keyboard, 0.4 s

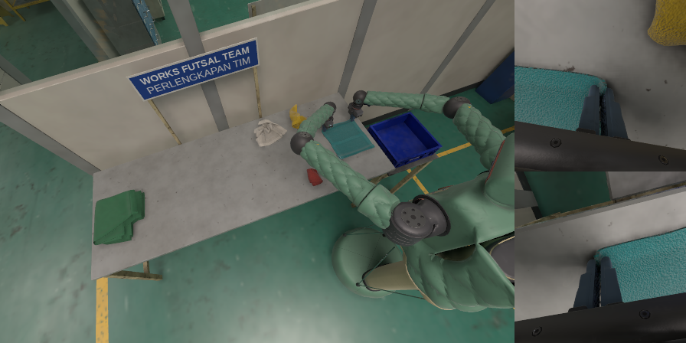R 577 1340 1104, 2 100 -3, 32 -4 -95, 4. L 366 1340 1024, 1 100 -3, -32 4 95, 4. Base. Camera 2160, -8 88 46, 100 9 0

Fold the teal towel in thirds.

R> d12 r42 s30 i8 j3 x4 L> d11 r43 s30 i8 j3 x4
